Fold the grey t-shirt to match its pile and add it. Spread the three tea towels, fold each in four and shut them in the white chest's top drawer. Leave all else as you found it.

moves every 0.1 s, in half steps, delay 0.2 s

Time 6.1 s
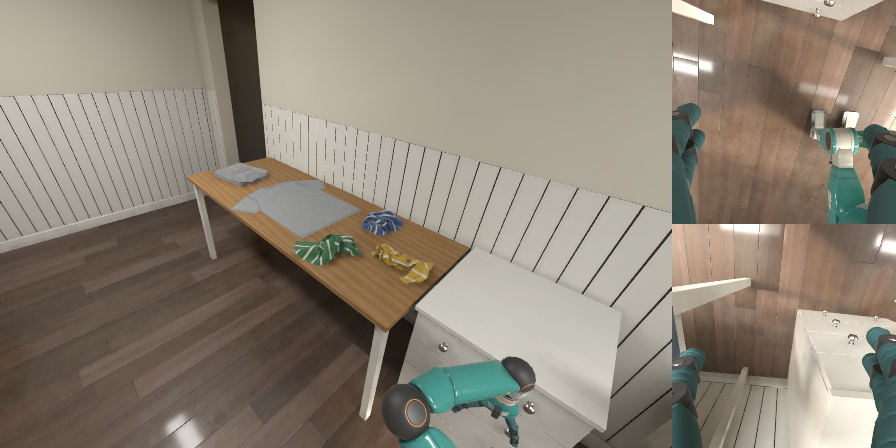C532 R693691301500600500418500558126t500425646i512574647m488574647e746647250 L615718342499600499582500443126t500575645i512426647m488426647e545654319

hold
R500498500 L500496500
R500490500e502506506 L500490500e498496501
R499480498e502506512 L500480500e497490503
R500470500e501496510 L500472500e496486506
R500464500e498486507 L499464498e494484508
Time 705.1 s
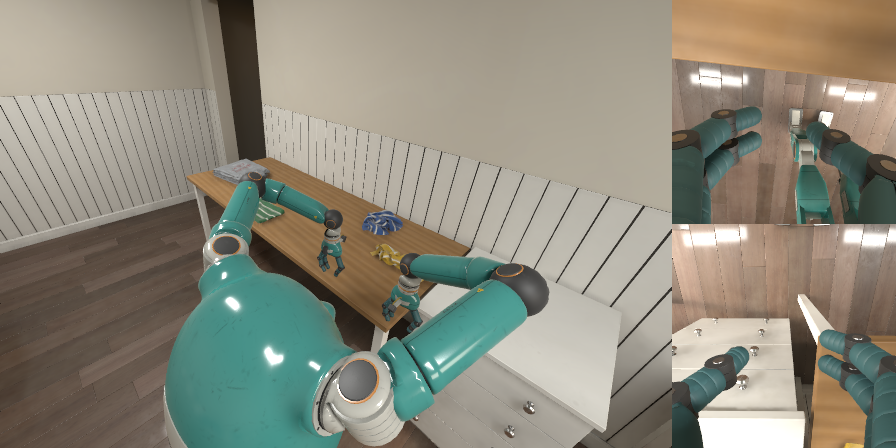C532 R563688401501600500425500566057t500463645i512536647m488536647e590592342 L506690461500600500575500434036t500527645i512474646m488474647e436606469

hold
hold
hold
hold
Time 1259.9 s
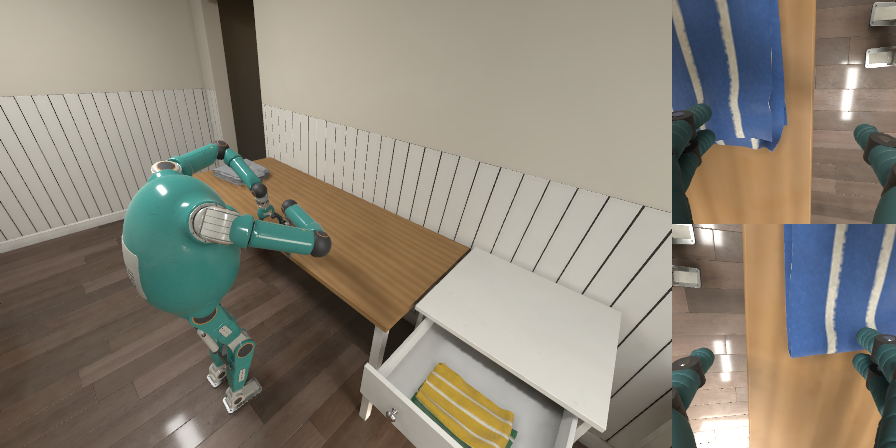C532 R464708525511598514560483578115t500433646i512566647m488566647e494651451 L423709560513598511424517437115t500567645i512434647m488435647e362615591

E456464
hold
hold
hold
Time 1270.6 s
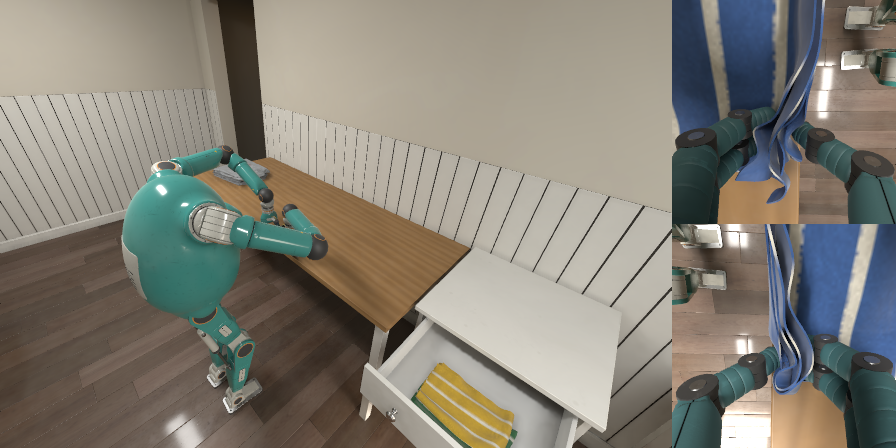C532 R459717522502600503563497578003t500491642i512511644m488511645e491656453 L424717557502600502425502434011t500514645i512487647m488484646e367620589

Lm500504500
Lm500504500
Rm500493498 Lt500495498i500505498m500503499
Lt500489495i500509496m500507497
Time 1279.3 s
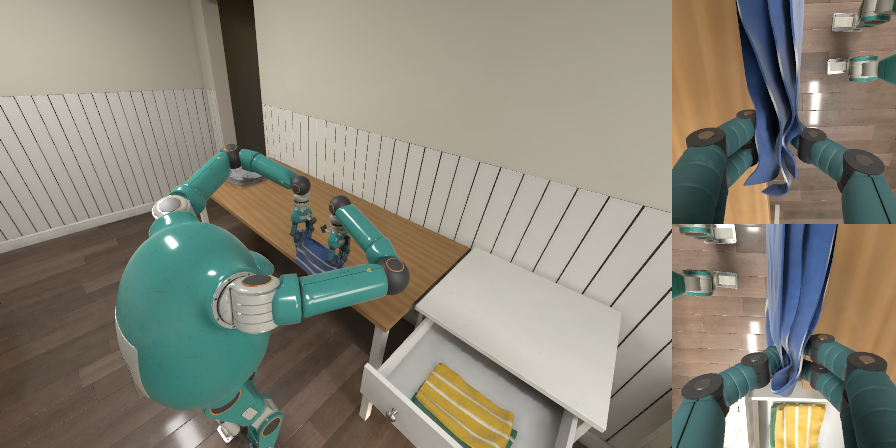C532 R511669447500600500563500578000t500493643i512510645m488510646e544623381 L475669482500600500424499434000t500508645i512492646m488491645e407595509

B498494500
B499497500
hold
B500497500
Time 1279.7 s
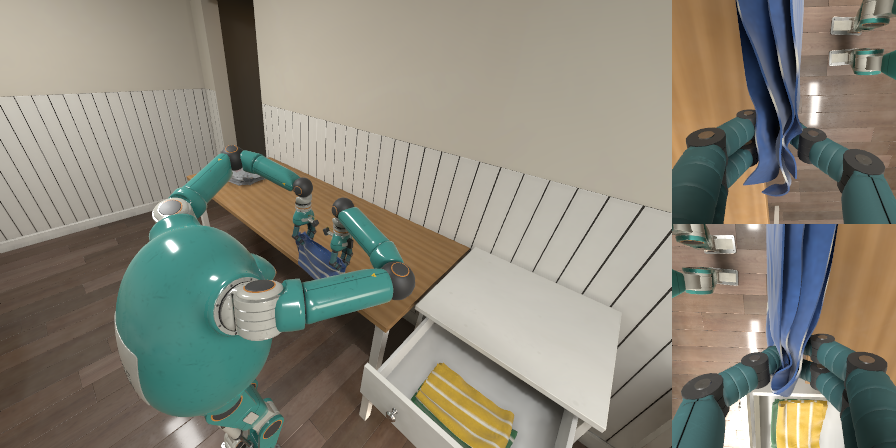C532 R512669445500600500563500578000t500493643i512510645m488510646e545623378 L477669479500600500424500434000t500508645i512492646m488491645e408595506

B501495500
B501492500
B500490500
B500488500
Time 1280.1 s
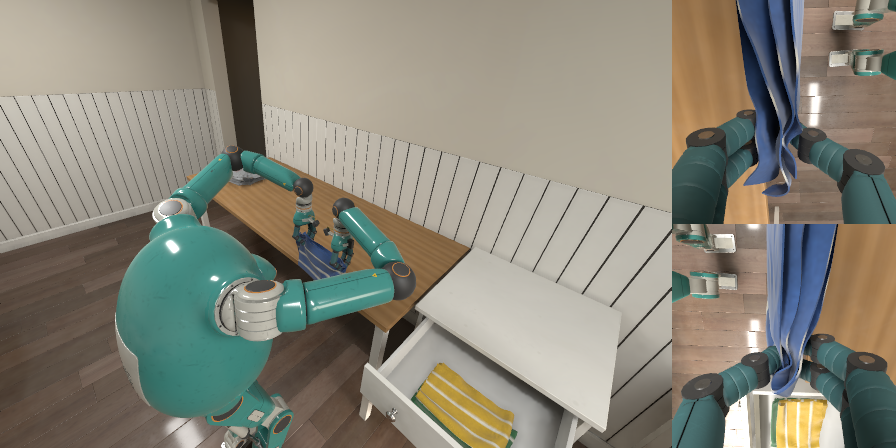C532 R513669444500600500563500578000t500493643i512510645m488510646e546623378 L478669479500600500425500434000t500508645i512492646m488491645e409595506

B501486500
B501484500
B501482500
B501480500
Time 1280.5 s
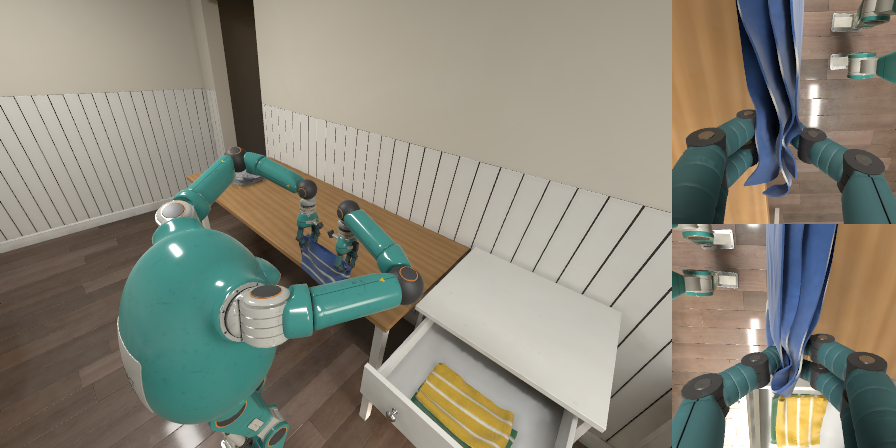C532 R517669440500600500563500578000t500493643i512510645m488510646e550623374 L482669475500600500425500434000t500508645i512492646m488491645e413595502

B501477500
B501476500
B502474500
B502472500
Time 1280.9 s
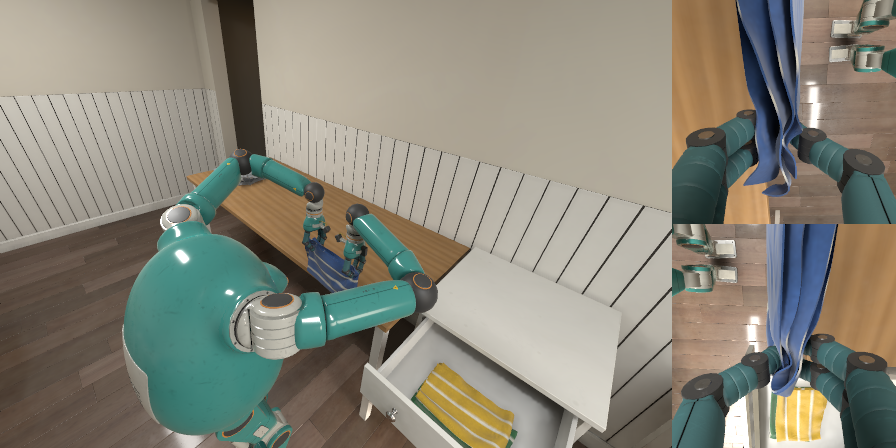C532 R524669434500600500563500578000t500493643i512510645m488510646e557623369 L489669469500600499424500434000t500508645i512492646m488491645e420595497

B502471500
B501470500
B501468500
B502466500
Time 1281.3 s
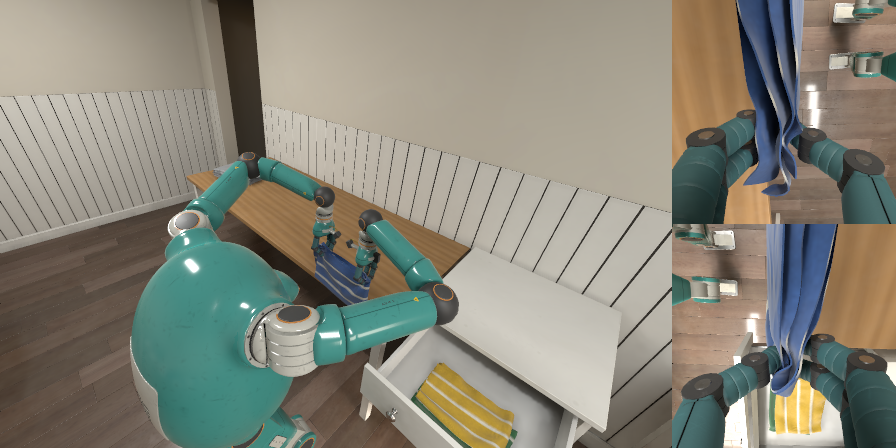C532 R535669425500600500563500578000t500493643i512510645m488510646e568623359 L499669460500600500424499434000t500508645i512492646m488491645e431595487

B502465500
B502464500
B502463500
B502462500
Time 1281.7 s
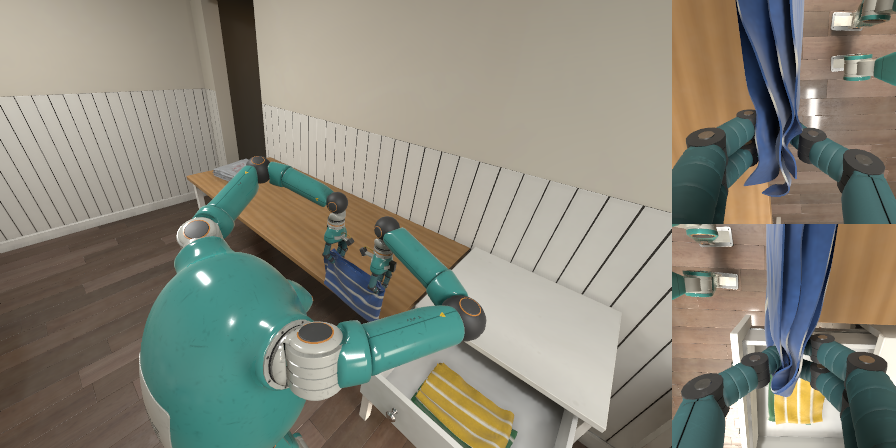C532 R545669417500600500563500578000t500493643i512510645m488510646e577623351 L509669451500600500424499434000t500508645i512492646m488491645e439595479

B502461500
B502461500
B502461500
B502460500
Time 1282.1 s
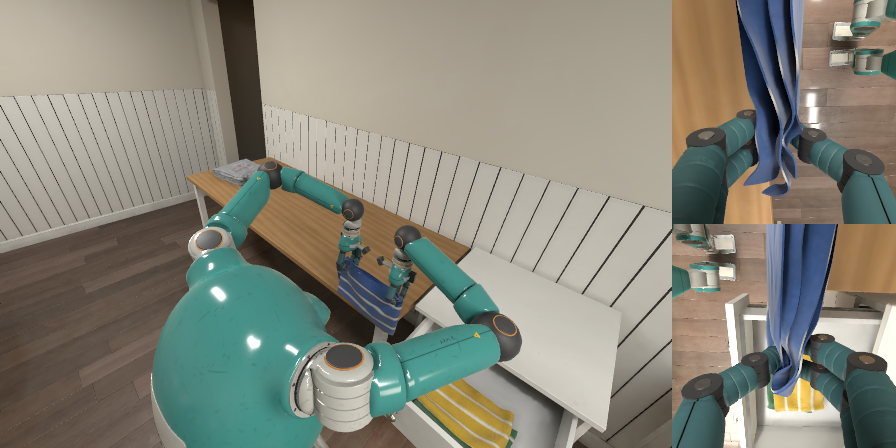C532 R559669404500600500563500578000t500493643i512510645m488510646e592623338 L524669439500600500424499434000t500508645i512492646m488491645e455595466

B502459500
B502460500
B503460500
B503460500
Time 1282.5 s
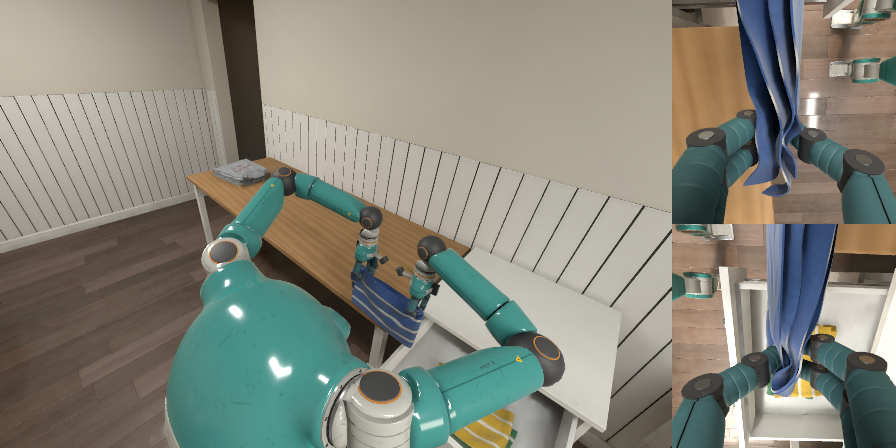C532 R571669394500600500563500578000t500493643i512510645m488510646e602623329 L535669429500600500424500434000t500508645i512492646m488491645e465595457

B502460500
B502460500
B502460500
B502462500
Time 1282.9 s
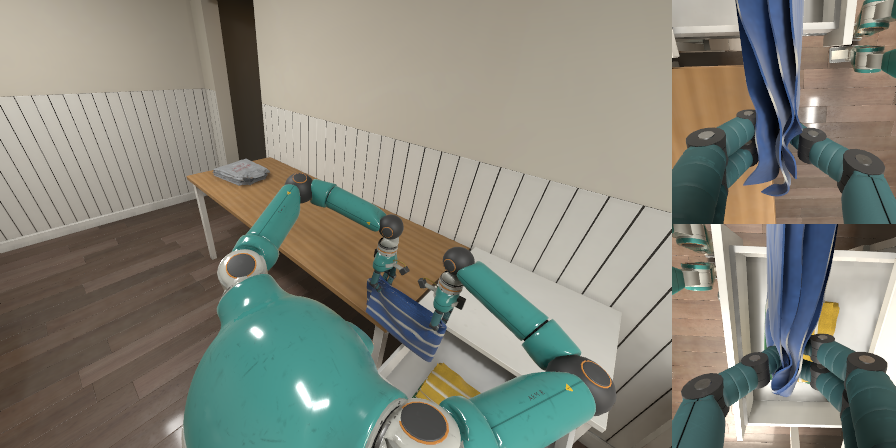C532 R584669383500600500563500578000t500493643i512510645m488510646e616623318 L548669418500600499424499434000t500508645i512492646m488491645e478595446

B502463500
B502463500
B502464500
B502465500
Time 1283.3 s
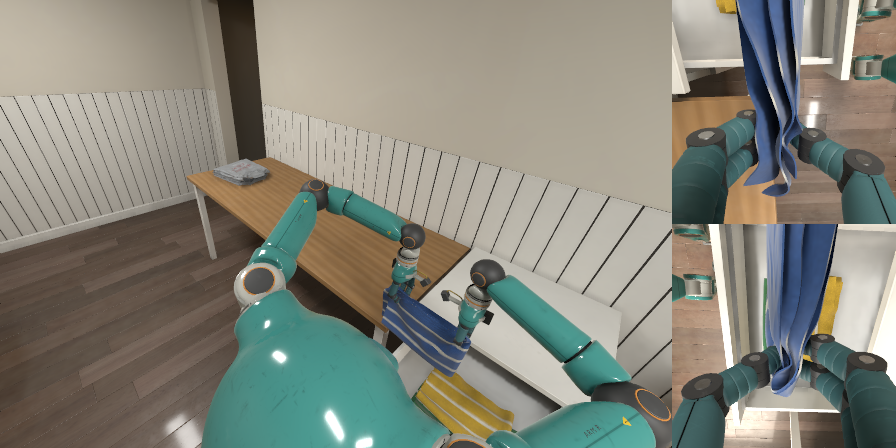C532 R598669371500600500563500578000t500493643i512510645m488510646e631623304 L562669405500600500425499434000t500508645i512492646m488491645e494595432

B502467500
B502468500
B501470500
B501471500
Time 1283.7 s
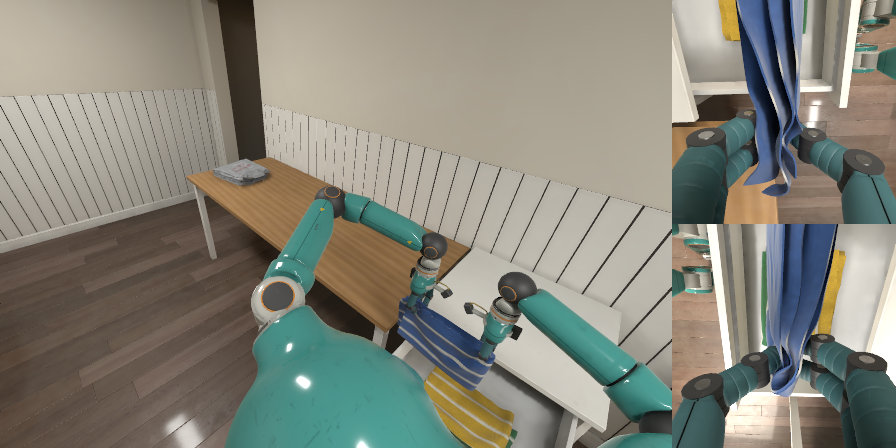C532 R609669361500600500563500578000t500493643i512510645m488510646e643623294 L574669396500600500424499434000t500508645i512492646m488491645e505595422

B501472500
B502474500
B502476500
B501478500
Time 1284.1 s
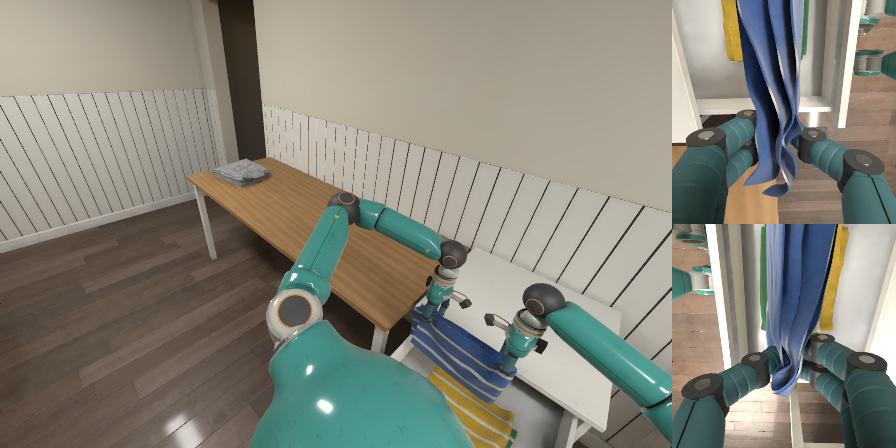C532 R619669353500600500563500578000t500493643i512510645m488510646e652623286 L583669387500600500424500434000t500508645i512492646m488491645e514595414

B501480500
B501482500
B501484500
B500487500
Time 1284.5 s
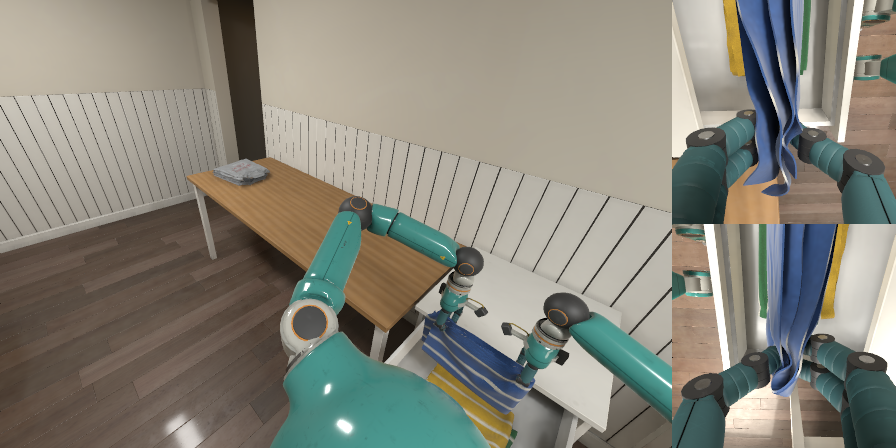C532 R625669347500600500563500578000t500493643i512510645m488510646e657623282 L589669382500600500424500434000t500508645i512492646m488491645e520595410

B500489500
B501491500
B501493500
B500495500
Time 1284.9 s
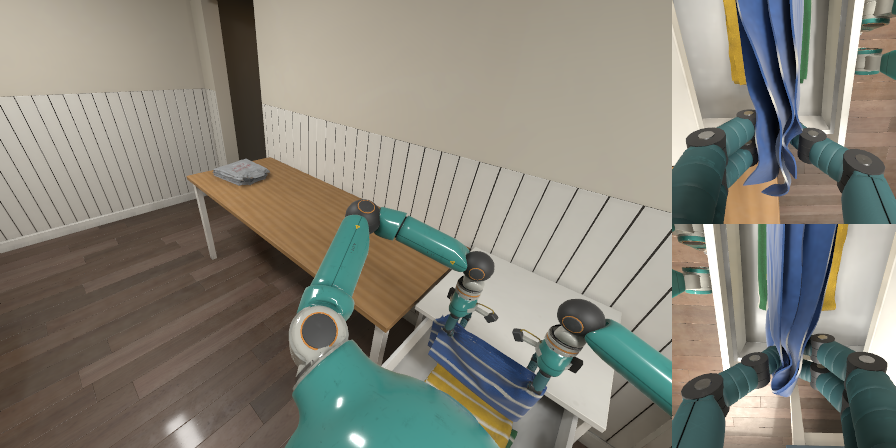C532 R629669344500600500563500578000t500493643i512510645m488510646e661623278 L593669379500600500425499434000t500508645i512492646m488491645e524595406

hold
hold
hold
hold
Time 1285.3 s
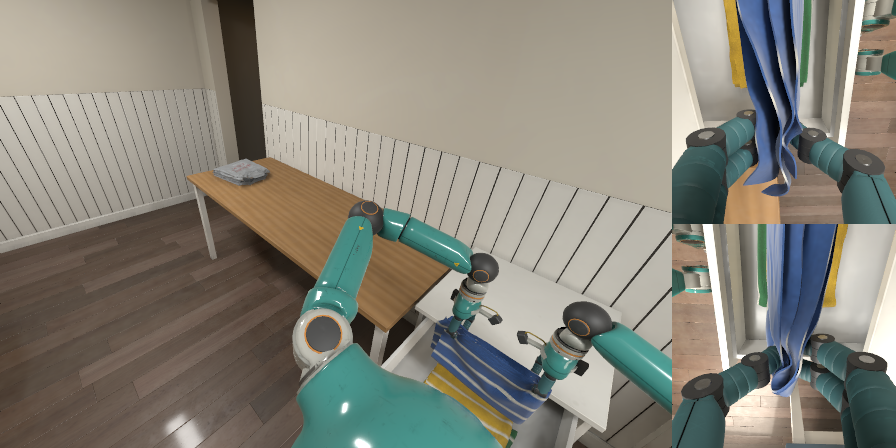C532 R630669342500600500563500578000t500493643i512510645m488510646e663623276 L594669377500600500424499434000t500508645i512492646m488491645e526595404

hold
hold
hold
hold
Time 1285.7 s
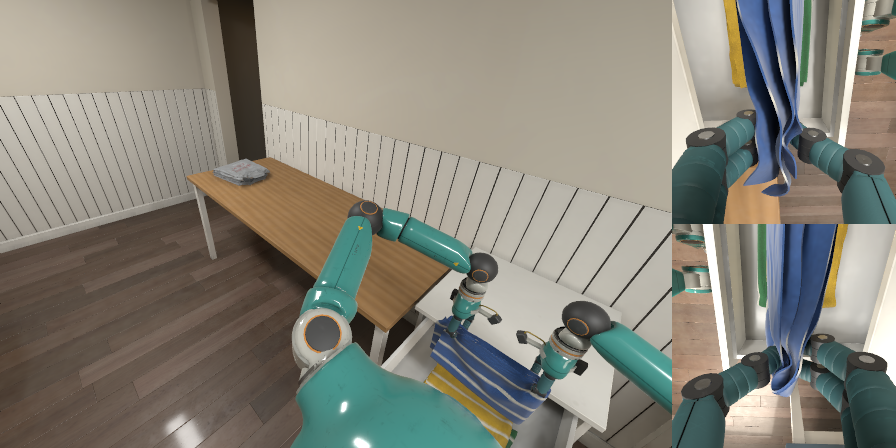C532 R630669343500600500563500578000t500493643i512510645m488510646e663623276 L594669377500600500424499434000t500508645i512492646m488491645e526595404

hold
E500506
E500524
E500545
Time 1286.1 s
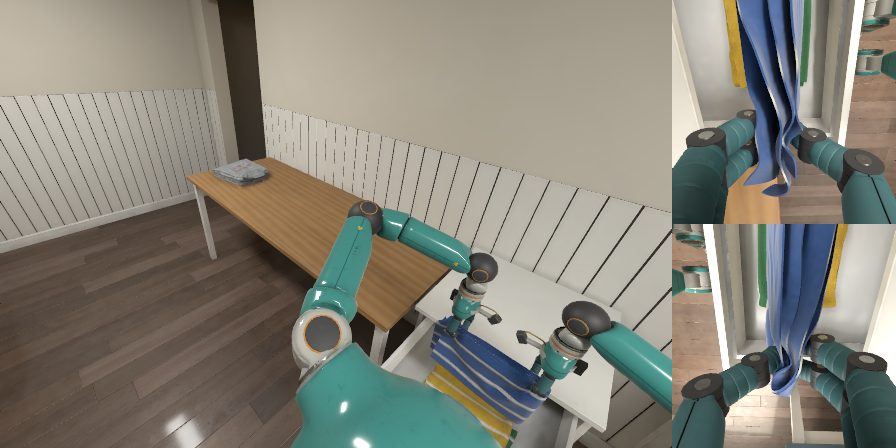C532 R630669343500600500563500578000t500493643i512510645m488510646e663623276 L594669378500600500424499434000t500508645i512492646m488491645e526595404

E500553
E500541
hold
hold
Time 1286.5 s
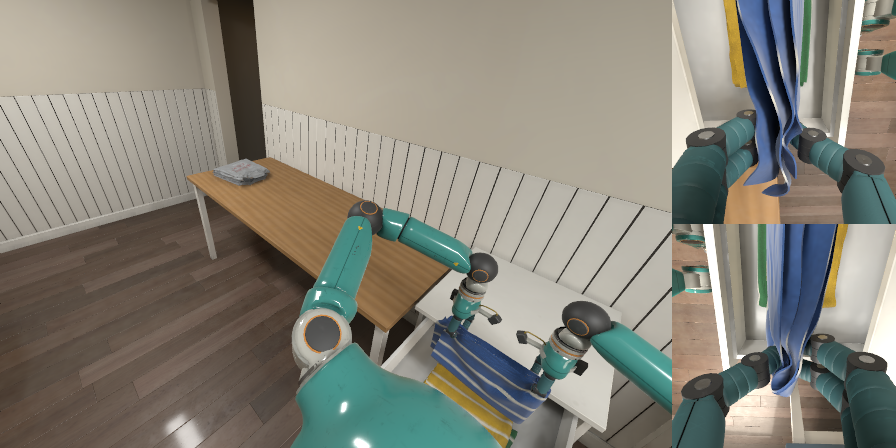C532 R630669343500600500563500578000t500493643i512510645m488510646e663623276 L594669378500600500425499434000t500508645i512492646m488491645e526595404

hold
hold
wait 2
R500506497 L500506497
R497514494 L497514494
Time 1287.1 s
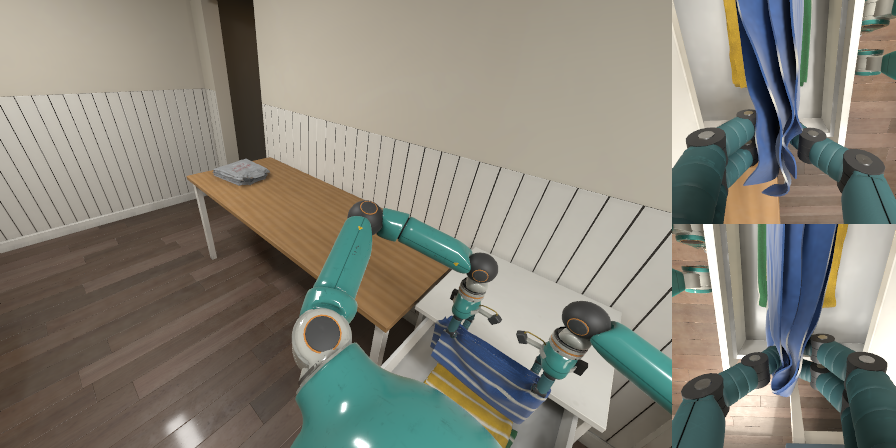C532 R630669343500600500563500578000t500493643i512510645m488510646e663623276 L594669377500600500425499434000t500508645i512492646m488491645e526595404

R497522491 L497522491
R497526491 L497526491
R496530490 L496530490
R496534490 L495532489
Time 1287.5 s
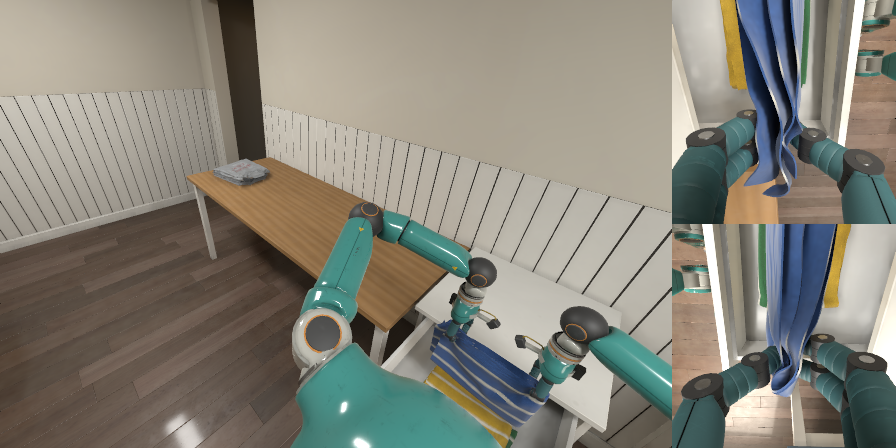C532 R629673341500600500563500578000t500493643i512510645m488510646e664625275 L594673376500600500424500434000t500508645i512492646m488491645e527597404

R497534489 L495534489
R497534489 L496534490
R496532490 L496532490501500499500
R496534490 L495532489
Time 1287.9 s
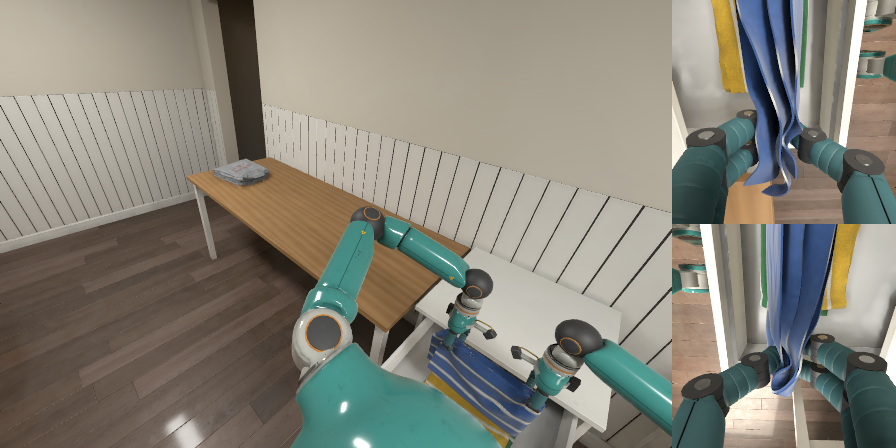C532 R629680339500600500563500577000t500493643i512510645m488510646e664628273 L593680374500600500424499435000t500508645i512492646m488491645e528599405

R496534490 L495534489
R496534490 L495534489
R496534490 L495534489
R496534490 L495532489e510510499
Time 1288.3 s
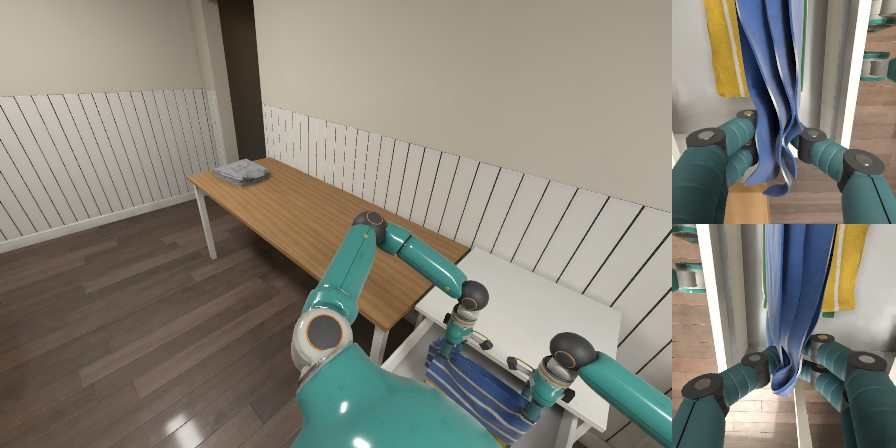C532 R628688337500600500563500577000t500493643i512510645m488510646e664634271 L592688371500600500424500434000t500508645i512492646m488491645e530604405

R496534490 L493534487
R496532490 L495534489
R496532490 L495534489t500487494
R497534491 L494534491
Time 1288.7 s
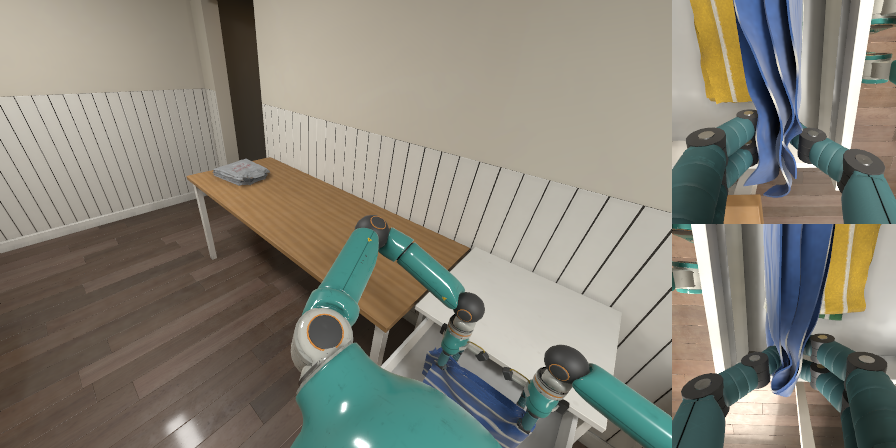C532 R627695335500600500563500577000t500493643i512510645m488510646e664638269 L590695368500600500424500435000t500508645i512492646m488491645e532607405

R499536496 L496534496
R499536499 L499536499
R500536500 L501538501
R501536501 L503536503
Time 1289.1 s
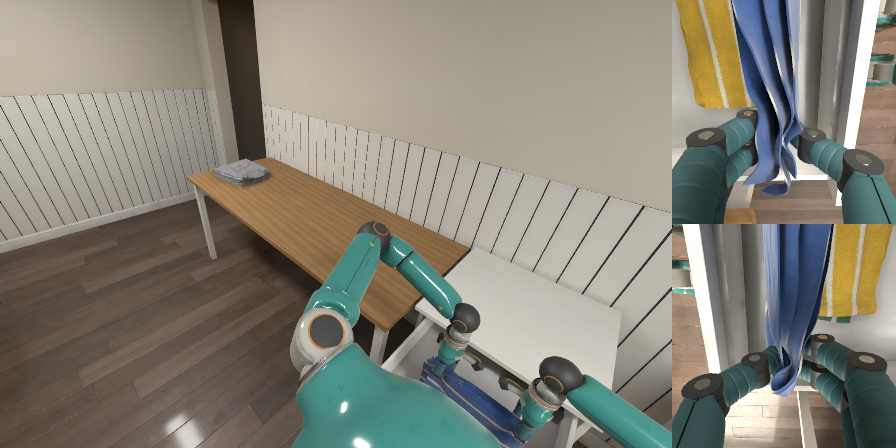C532 R626703334500600500563500577000t500493643i512510645m488510646e663642268 L590703367500600500424500435000t500508645i512492646m488491645e534612405

R507528507499500501500 L507526507499500501500
R510518510497500503500 L510516510497500503500
R515510516496500504500 L515510516496500504500
R518506519496500504500 L519506520
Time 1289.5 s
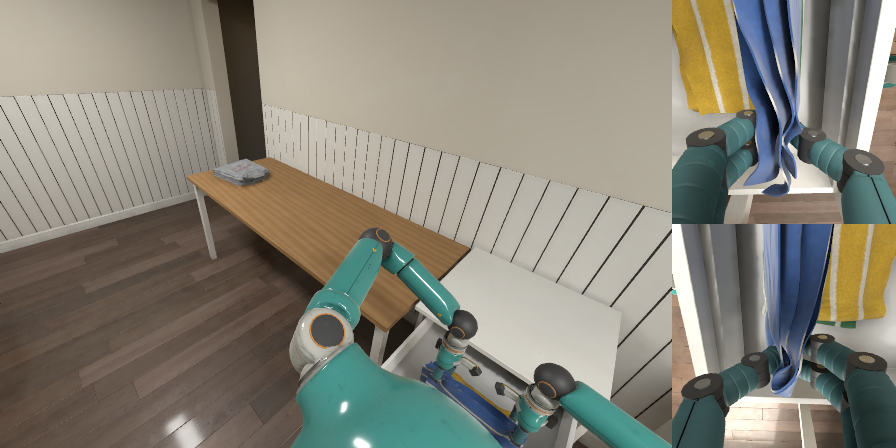C532 R627709335499600499563501577000t500493643i512510645m488510646e662645268 L591709368499600499424499435000t500508645i512492646m488491645e535616405

R518502519 L519504520497500503500
R514500514499500501500 L515502516
R507500507 L508500509499500501500
hold
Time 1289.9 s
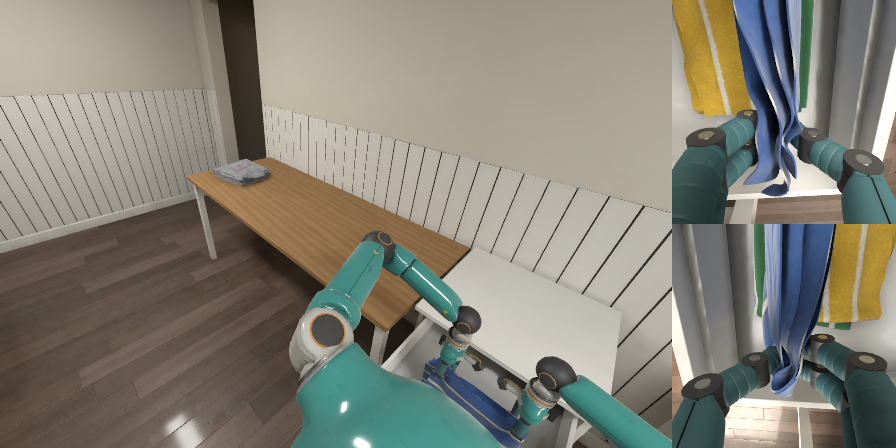C532 R631710338497600496563505577000t500493643i512510645m488510646e662645271 L595710372497600497424495435000t500508645i512492646m488491645e536618405

hold
hold
hold
hold
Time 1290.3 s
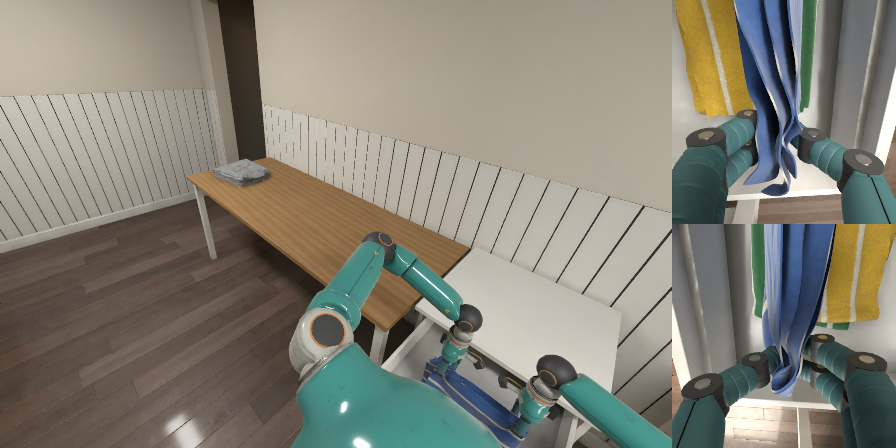C532 R631710339497600496563505577000t500493643i512510645m488510646e661645271 L595710373497600496424495435000t500508645i512492646m488491645e537618404

hold
hold
hold
hold
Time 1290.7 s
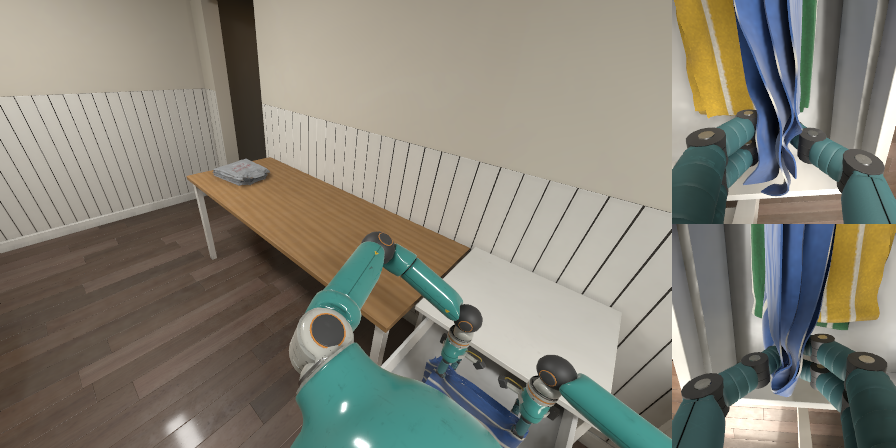C532 R631710339497600496563505577000t500493643i512510645m488510646e661645271 L595710373497600496424495435000t500508645i512492646m488491645e537618404

hold
R501500501
R503502503499500501500 L501502504
R506502506 L504504507499500501500i500512495
R507504507499500501500 L507504507
R508504509 L507504507
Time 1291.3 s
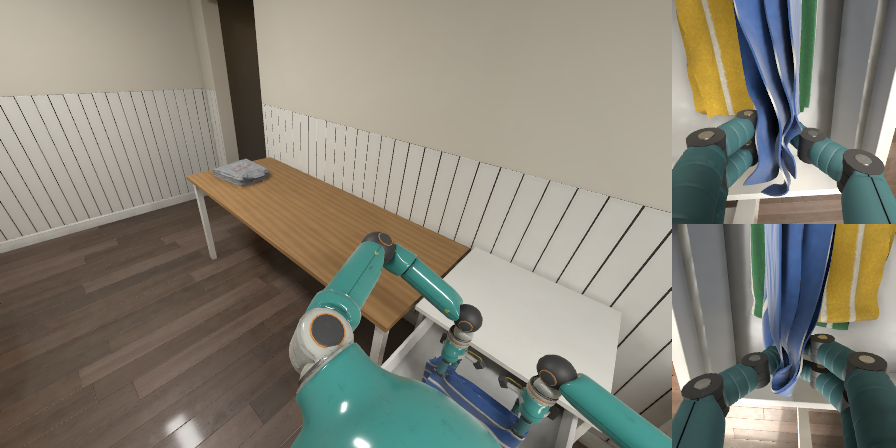C532 R631710339496600496563505577000t500493643i512510645m488510646e661645271 L595710373497600496424495435000t500508645i512492646m488491645e537618404

R510504507499500501500 L508504509499500501500
R508504506 L507504507
R507504507499500501500 L506504509499500501500
R507506507 L506506509
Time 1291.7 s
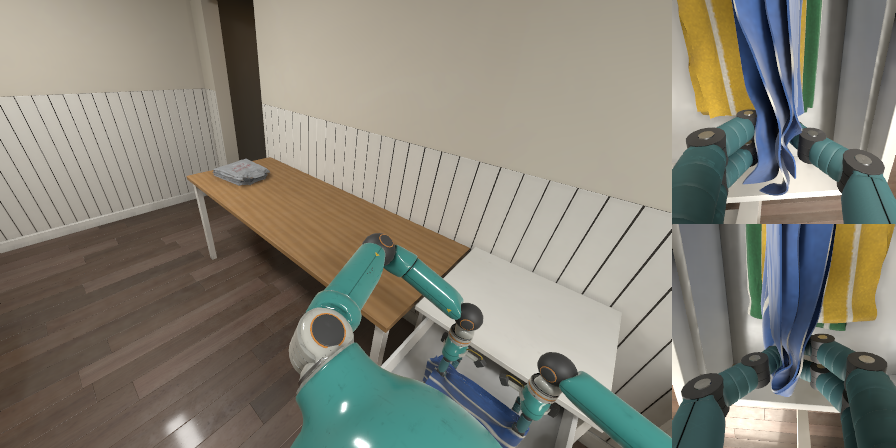C532 R633711341495600495563507577000t500493643i512510645m488510646e661646273 L597711375495600495425493435000t500508645i512492646m488491645e538620404

R507506507499500501500 L508506509499500501500
R507506507 L507506507
R507504507499500501500 L507506507500500503500
R507504504499500501500 L507504507
